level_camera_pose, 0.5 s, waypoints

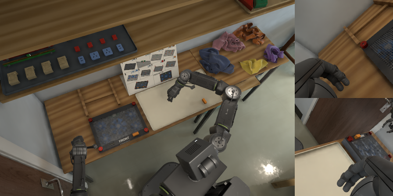R 225 1262 671, 1 100 0, -74 0 -68, 26, tips 12 20 104, 20 58 105, 5 58 105, -8 34 56, -18 32 50. L -328 1236 342, 1 100 0, 49 -1 -87, 38, tips 13 -14 104, 20 -64 105, 5 -65 105, -8 -34 56, -18 -33 50. Base. Camera 1362, 4 88 47, 100 -4 0
R556816418501600500426500432026t500500500i500500500m500500500r500500500l500500500 L418809335501600500549499413038t500500500i500500500m500500500r500500500l500500500 B500500500

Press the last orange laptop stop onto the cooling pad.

R557816418500600500426500432026 L419809336500600499549499413037i500499500m500499500l501500499 B479420397
